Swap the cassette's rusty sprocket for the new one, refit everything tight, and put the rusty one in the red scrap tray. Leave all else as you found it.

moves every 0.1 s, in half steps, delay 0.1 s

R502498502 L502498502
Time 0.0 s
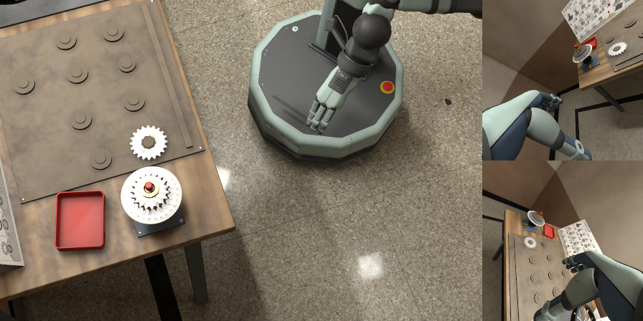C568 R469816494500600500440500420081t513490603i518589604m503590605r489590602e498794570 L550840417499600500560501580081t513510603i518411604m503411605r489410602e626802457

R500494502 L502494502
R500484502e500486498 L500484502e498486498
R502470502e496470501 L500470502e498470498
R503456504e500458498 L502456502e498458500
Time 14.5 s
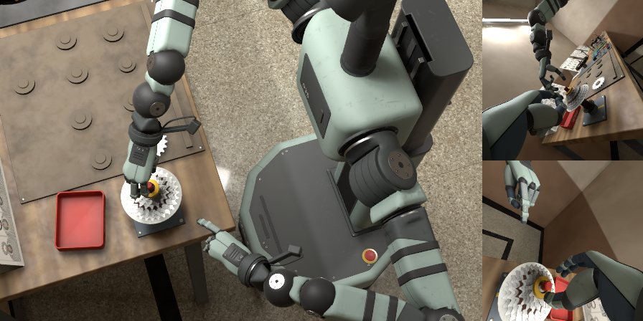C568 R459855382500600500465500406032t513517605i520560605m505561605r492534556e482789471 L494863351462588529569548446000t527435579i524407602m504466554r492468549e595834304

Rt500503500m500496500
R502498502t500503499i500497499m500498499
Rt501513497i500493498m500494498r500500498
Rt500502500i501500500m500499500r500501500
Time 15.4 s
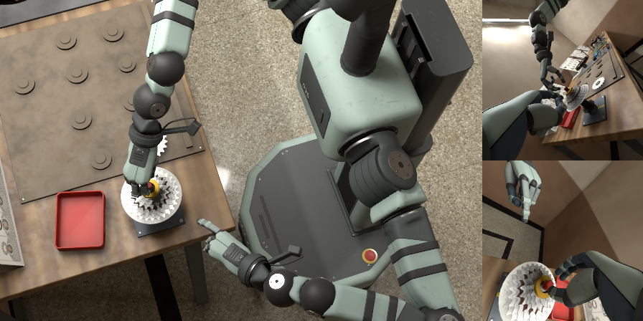C568 R459855381500600500465500406023t513522604i520557605m505557605r492534555e482789471 L494863351462588529569548446000t527435579i524407602m504466554r492468549e595834304

R501518504
R500524502
R502520502
R502512502
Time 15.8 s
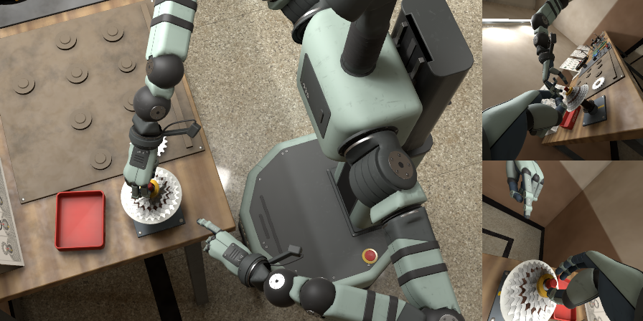C568 R459859382500600500465500406024t512521604i520558605m505557605r492534555e480791470 L494863351462588529569548446000t527435579i524407602m504466554r492468549e595834304

hold
hold
hold
R501500504
R501502504
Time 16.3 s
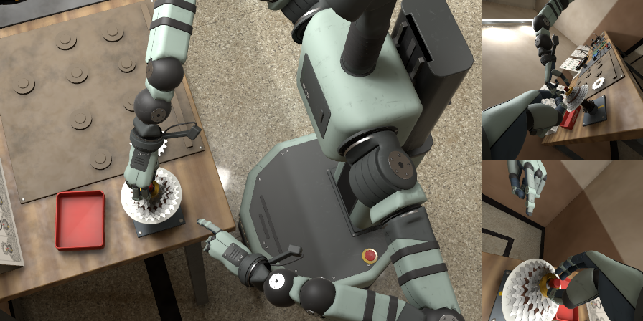C568 R459860381500600500465500406024t512521604i520558605m505557605r492534555e480791470 L494863351462588529569548446000t527435579i524407602m504466554r492468549e595834304

R503506504
R502506502
R500504502
R500504502
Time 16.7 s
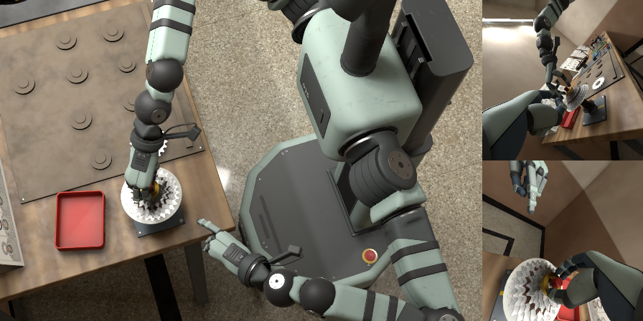C568 R459862381500600500465500406024t512521604i520558605m505557605r492534555e480791470 L494863351462588529569548446000t527435579i524407602m504466554r492468549e595834304

R503506504
R503506504
R503498504
hold
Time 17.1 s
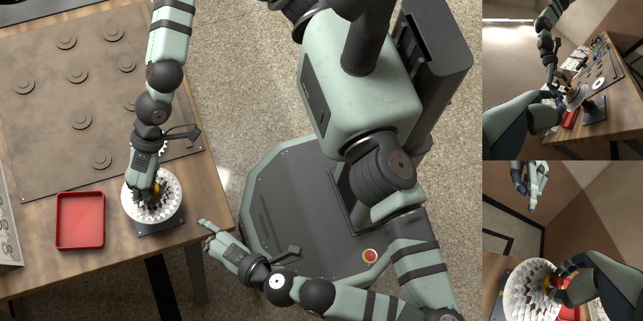C568 R459862382500600500465500406024t512521604i520558605m505558605r492534555e480792470 L494863351462588529569548446000t527435579i524407602m504466554r492468549e595834304

hold
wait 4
R501496504
R503494504
R503494504
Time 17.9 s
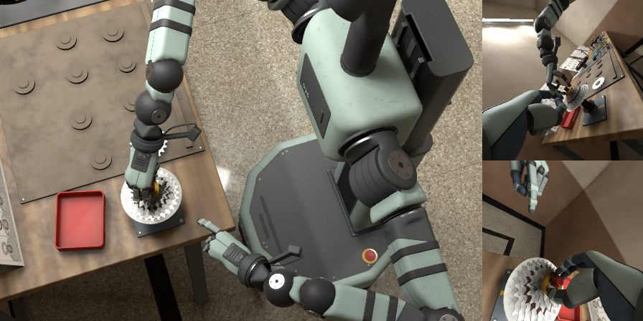C568 R459862382500600500465500406024t512521604i520558605m505558605r492534555e480792470 L494863351462588529569548446000t527435579i524407602m504466554r492468549e595834304

hold
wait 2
Rt500503500i500497500m500497500
Rt500505500i500496500m500495500
Ri500496500
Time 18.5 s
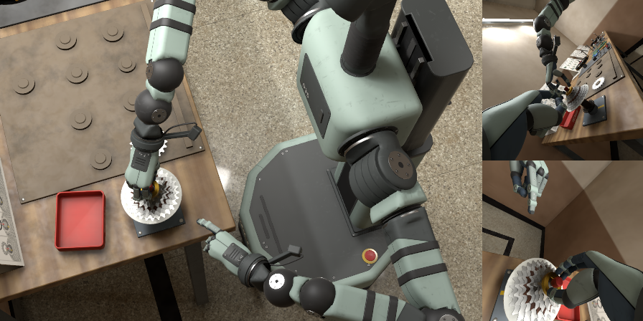C568 R459862382500600500465500406020t512523604i520556605m505555605r492534555e480791470 L494863351462588529569548446000t527435579i524407602m504466554r492468549e595834304

Rt500504500i500495500m500495500
Rt500503500i500496500m500495500
Rt500503500i500495500m500495500
Rt500504500i500495500m500501500
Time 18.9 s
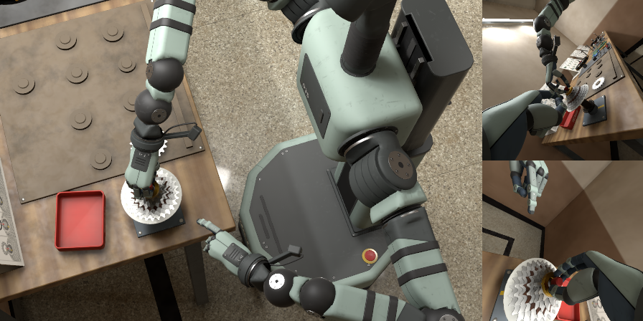C568 R459862382500600500465500406012t513527604i520551605m505551606r492534555e480791470 L494863351462588529569548446000t527435579i524407602m504466554r492468549e595834304

Rt500499500i500495500
Rt501505498i499498499m500495498
Rt502515495i498494497m499489496r500500498
Rt502516495
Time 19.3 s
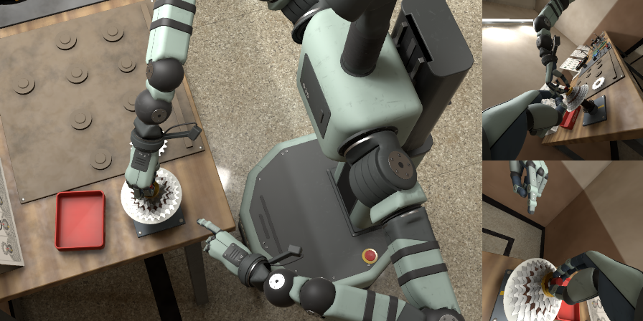C568 R459862382500600500465500406009t513528604i520549605m505550605r492534555e480791470 L494863351462588529569548446000t527435579i524407602m504466554r492468549e595834304

Rt502517494i499492497m499490496r500500497
Rt501518493i499492497m500490495
Rr500500498
Rr500500498
Rr500500498
hold
R500496502t500517493m500489495r500500498
R500494502
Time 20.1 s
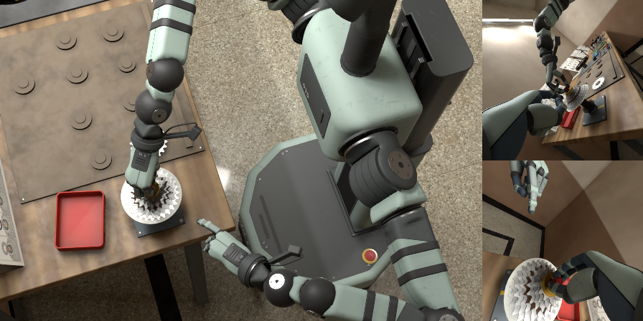C568 R459862382500600500465500406008t513529604i520548605m505550605r492534550e480791470 L494863351462588529569548446000t527435579i524407602m504466554r492468549e595834304

R500492502
R502490502t500520492i498491496m499488494r500501498
Rt501523490i498490495m499487493
Rt501525488i498489495m498485492
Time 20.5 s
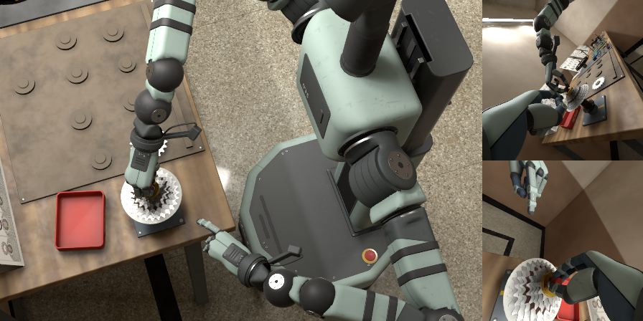C568 R459861382500600501465501406008t513529604i520548604m506550605r492535548e480791470 L494863351462588529569548446000t527435579i524407602m504466554r492468549e595834304

Rr500501499
hold
Rr500501499
R498494502
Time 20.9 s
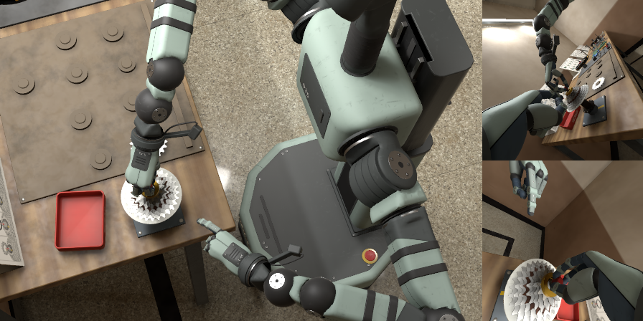C568 R460860382500600500465500406003t513531603i521547604m500548604r492536547e480791470 L494862351462588529569548446000t527435579i524407602m504466554r492468549e595834304

Rt502522490m504489495
R498498500
hold
Rm501486492
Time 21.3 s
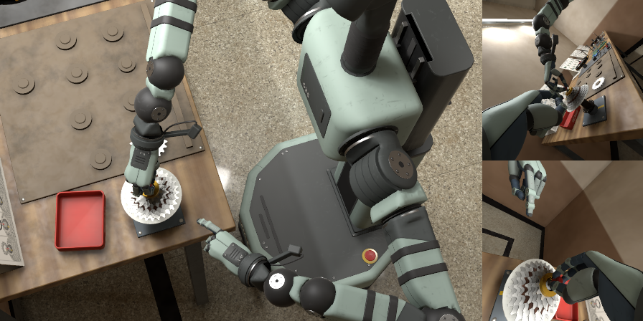C568 R459860382500600500465500406005t514531603i521547604m504550606r492536546e480791470 L494863351462588529569548446000t527435579i524407602m504466554r492468549e595834304

R502500502
hold
Rt501518492i497492497m502489494
Rt500514494i497494498m503491495
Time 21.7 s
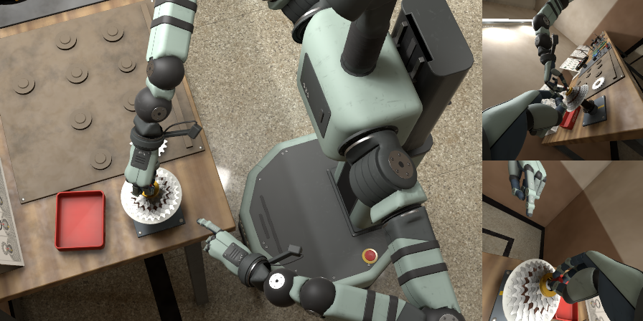C568 R459860382500600500465500406004t515532603i521547604m502549605r492536546e480790470 L494863351462588529569548446000t527435579i524407602m504466554r492468549e595834304

Rt499512496i498495499m502492496
Rt499510496i498495498m501492496
Rt499510497m500492496
Rt499506498i499499499m501495497
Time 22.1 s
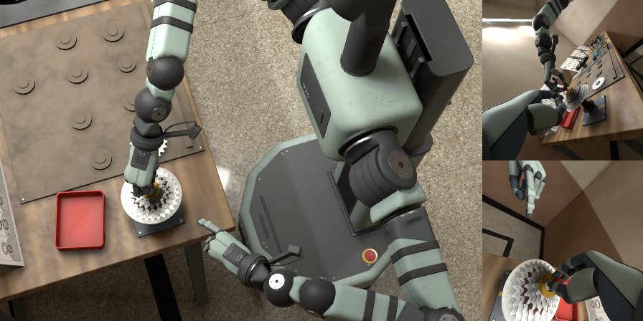C568 R459860382500600500465500406007t515530604i520548605m504550606r492536546e480790470 L494863351462588529569548446000t527435579i524407602m504466554r492468549e595834304

Rt499505499
Rt499506498m500495498
Ri500499500r500500501
R503500504m500496499
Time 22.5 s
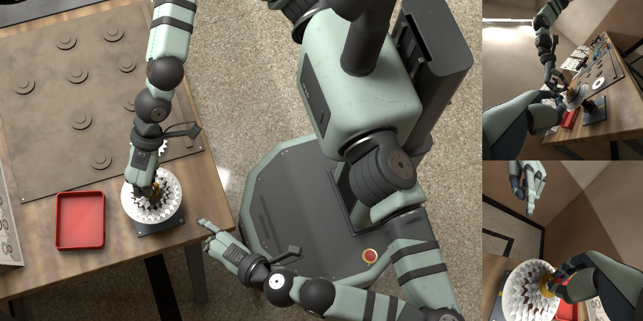C568 R459860382500600500465500406009t514528604i520549605m505550605r492536546e480791470 L494863351462588529569548446000t527435579i524407602m504466554r492468549e595834304

hold
R503500504t500506498
hold
hold
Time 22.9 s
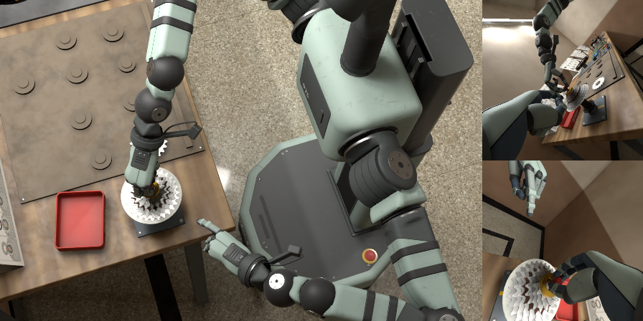C568 R459860382500600500465500406009t514529604i520549605m505551606r492536547e480791470 L494863351462588529569548446000t527435579i524407602m504466554r492468549e595834304

R501490504
R503482504
R503478504
R501480504t501506499r500500501
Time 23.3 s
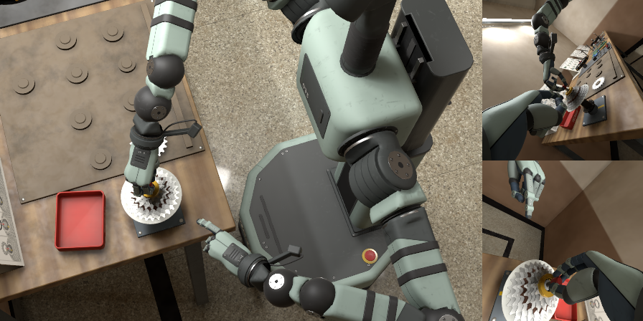C568 R460858382500600500465500406009t514529604i521549605m505551606r492536547e481790471 L494863351462588529569548446000t527435579i524407602m504466554r492468549e595834304

R500486502
hold
Rt500506498
hold
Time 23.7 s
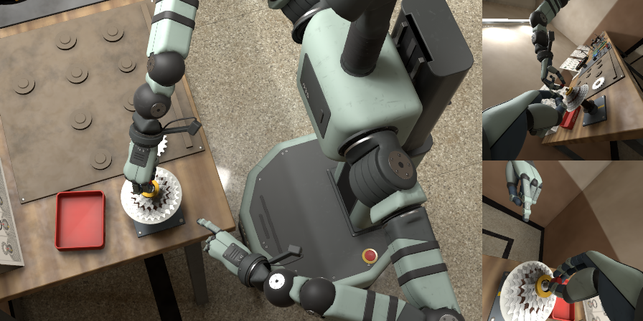C568 R459856382500600500465500406009t515529604i521549605m505550606r492536548e482788471 L494863351462588529569548446000t527435579i524407602m504466554r492468549e595834304

R501498506
R492492526
R482486550
R471488574
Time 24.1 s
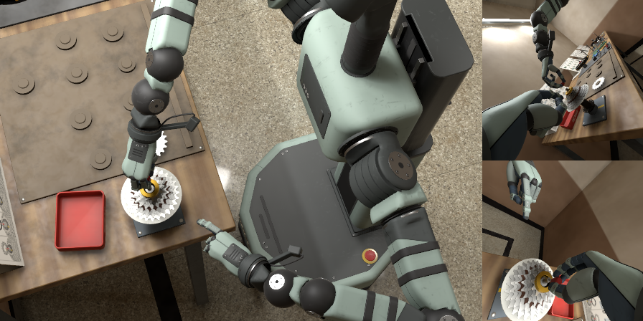C568 R457854387500600500465500406009t515529604i521549605m505550606r492536548e482788476 L494863351462588529569548446000t527435579i524407602m504466554r492468549e595834304

R466494591
R463498595e501514579
R461498596
R463500595
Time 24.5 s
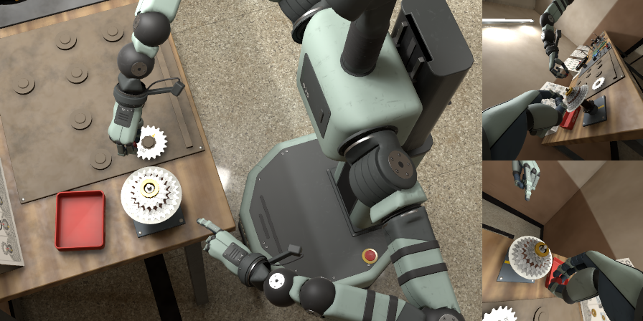C568 R450854404500600500465500406009t515529604i521549605m505550606r492536548e482789489 L494863351462588529569548446000t527435579i524407602m504466554r492468549e595834304

R463500595
R463506595
R461512596
R464526591
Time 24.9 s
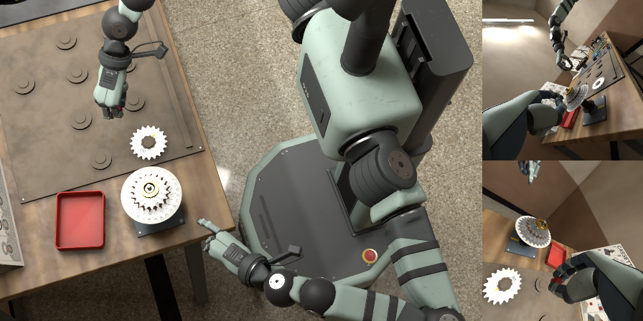C568 R442855425500600500465500406009t515529604i521549605m505550606r492536548e485792504 L494863351462588529569548446000t527435579i524407602m504466554r492468549e595834304

R465540587e505536546
R468552578e500542540
R471564574
R474572567
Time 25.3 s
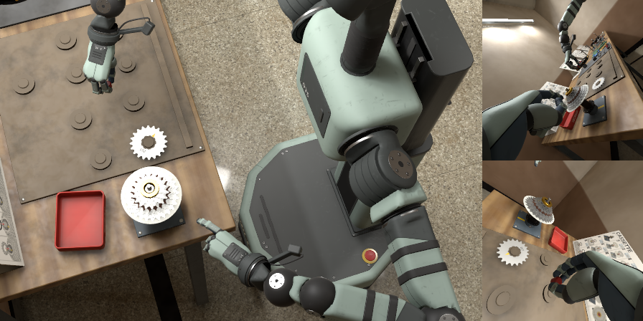C568 R433867445500600500465500406009t515529604i521549605m505550606r492536548e487802517 L494863351462588529569548446000t527435579i524407602m504466554r492468549e595833304

R475574561
R480572552
R485568545
R491556530
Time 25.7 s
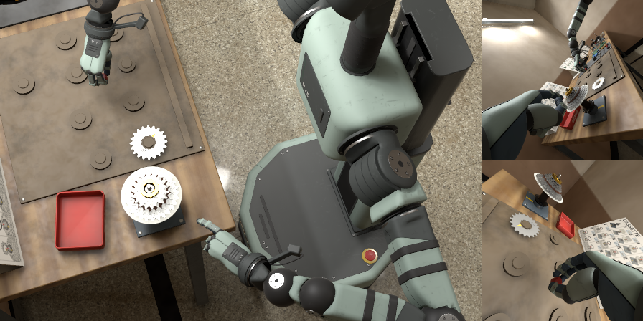C568 R428883457500600500465500406009t515529604i521549605m505550606r492536548e486809520 L494863351462588529569548446000t527435579i524407602m504466554r492468549e595833304

R495544517
R497540509
R500536502
R502522502
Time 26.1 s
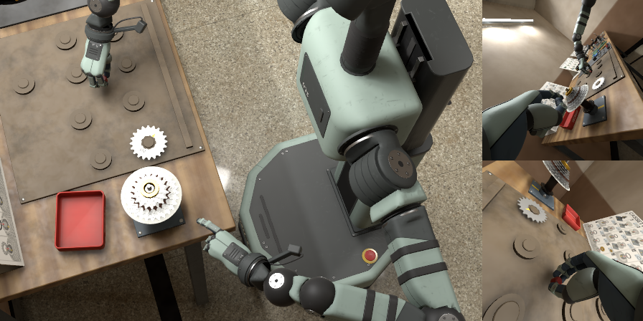C568 R427892459500600501465501406009t515529604i521549605m505550606r492536548e485813520 L494863351462588529569548446000t527435579i524407602m504466554r492468549e595833304

hold
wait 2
R502498500
hold
R502498498
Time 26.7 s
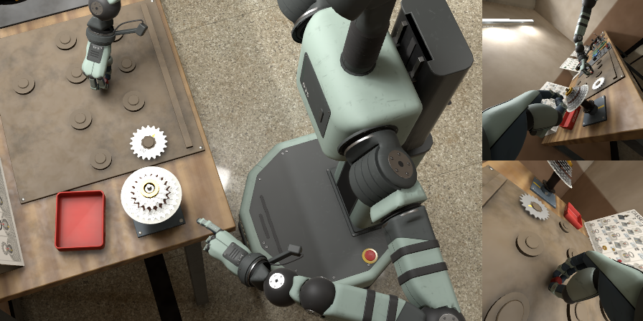C568 R427893459500600501465501406009t515529604i521549605m505550606r492536548e485814520 L494863351462588529569548446000t527435579i524407602m504466554r492468549e595833304

R502498498
R502498498
hold
hold
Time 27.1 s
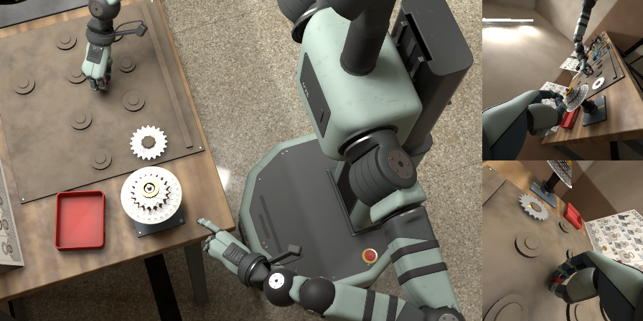C568 R427893459500600501465501406009t515529604i521549605m505550606r492536548e484814519 L494863351462588529569548446000t527435579i524407602m504466554r492468549e595833304

hold
R502502502
R502504502
R502506502
R500506500498500500500
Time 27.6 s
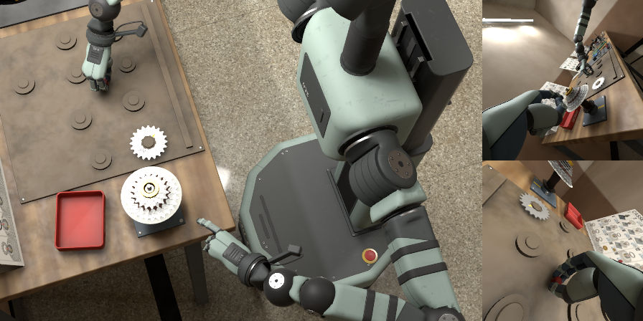C568 R427894459500600501465501406009t515529604i521549605m505550606r492536548e484814519 L494863351462588529569548446000t527435579i524407602m504466554r492468549e595833304

hold
R502500502
hold
hold
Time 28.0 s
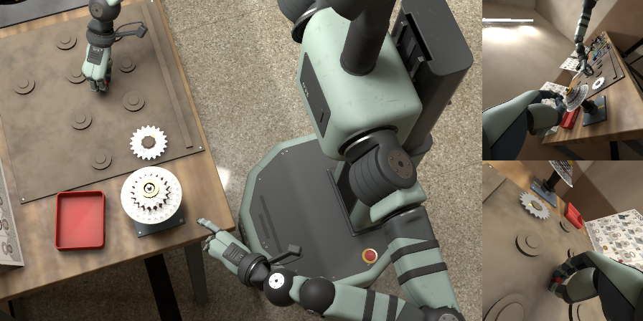C568 R427895459500600500465500406009t515529604i521549605m505550606r492536548e484815519 L494863351462588529569548446000t527435579i524407602m504466554r492468549e595833304

hold
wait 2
R503500504
hold
hold
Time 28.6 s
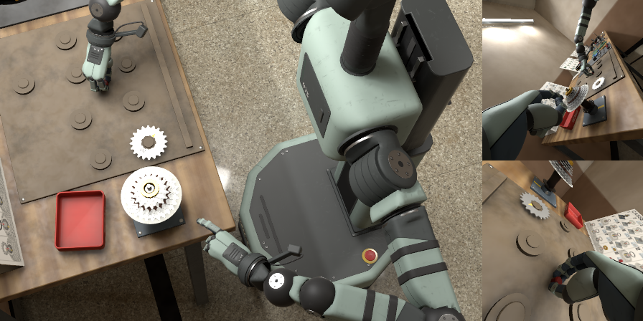C568 R427895459500600500465500406009t515529604i521549605m505550606r492536548e484815520 L494863351462588529569548446000t527435579i524407602m504466554r492468549e595833304

hold
R502502500
hold
R502502502
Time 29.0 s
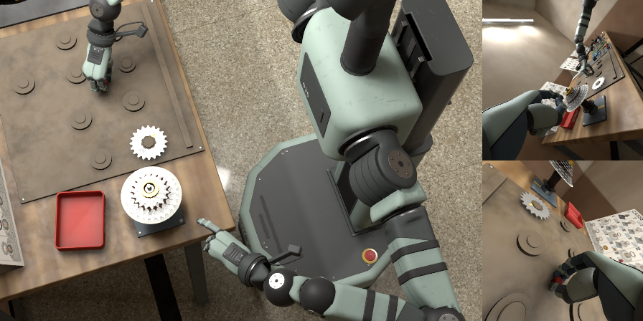C568 R427895459500600500465500406009t515528604i521549605m505550606r492536548e484815520 L494863351462588529569548446000t527435579i524407602m504466554r492468549e595833304

Rt501507498
Rt501509497m500495498r500500499
Rt501510497i499497499
Rt500507498i499498499m500496498
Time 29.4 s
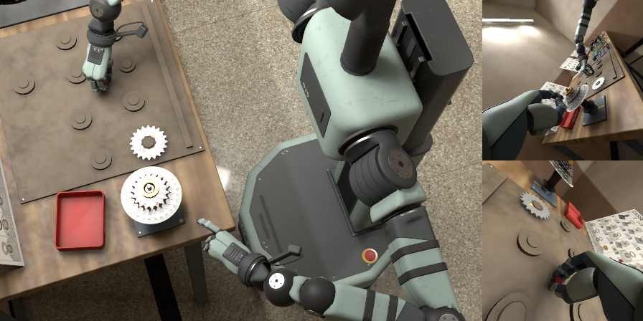C568 R427895459500600500465500406008t516529604i521549605m505550606r492536548e484815520 L494863351462588529569548446000t527435579i524407602m504466554r492468549e595833304

Rt500502500i500499500m500499500
Rt500499500i500501500m500501500r500500501
Rt500499500
Rt500499500i500501500m500501500
Rt500499500i500501500m500502500
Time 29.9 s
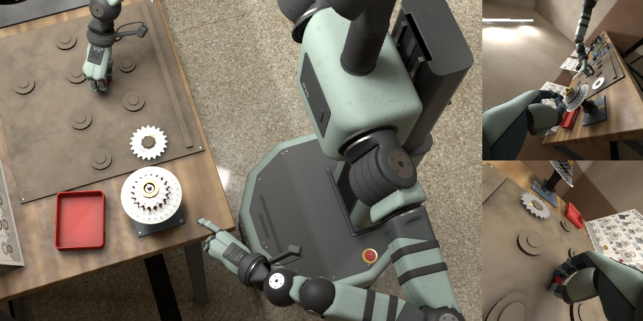C568 R427895459500600500465500406011t516527604i521551605m505551605r492536548e484815520 L494863351462588529569548446000t527435579i524407602m504466554r492468549e595833304

Rt500497500i500503500m500504500
Rt499492500i500509500m500510500r500499502
Rt497486500i500514500m500514500r500499504
Rt497484500i500515500m500515500r500499504
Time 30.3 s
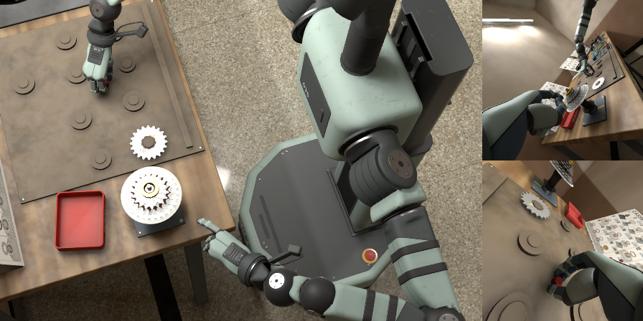C568 R428895459500600500465500406020t515523604i521556605m505557605r492535549e484815520 L494863351462588529569548446000t527435579i524407602m504466554r492468549e595833304

Rt496486499i499512499m500511499r500499504
Rt497490499i499504499m500507499r500499503
Rt498499500i499499500m500503500r500499503
Rt500504501i500495501m500497501
